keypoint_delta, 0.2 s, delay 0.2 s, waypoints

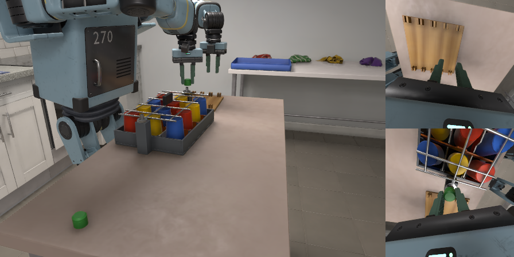R -22 238 1092, 0 100 0, -99 0 -16, 27. L 89 230 1279, 0 100 0, 94 0 -35, 30. Base. Camera 386, 0 37 93, 100 1 0

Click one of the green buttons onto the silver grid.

R496508501475499498528500507 L500500500500501501500501501 B500500500
